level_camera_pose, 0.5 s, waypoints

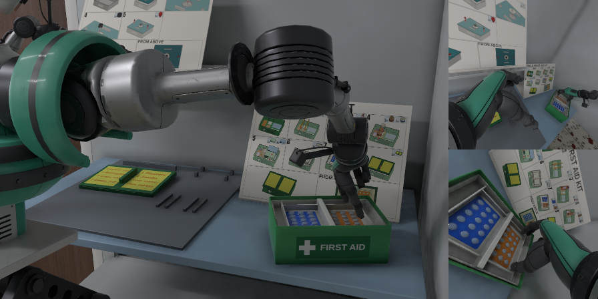R 276 405 907, 33 94 -2, 2 1 100, 77, tips 15 2 125, 24 92 126, 7 97 125, -10 40 66, -22 39 59. L -263 121 1111, 71 55 -43, -55 7 -83, 96, tips 15 12 123, 21 -106 124, 4 -106 125, -13 -107 122, -28 -104 102. Base. Camera 507, 0 29 96, 100 1 0
R569601477533594498502501600077t500500500i500500500m500500500r500500500l500500500 L434530528571555457445507417096t500500500i500500500m500500500r500500500l500500500 B500500500

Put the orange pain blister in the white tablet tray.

R565600476502600500502500600045t500514500i500487500m500477500l501500499
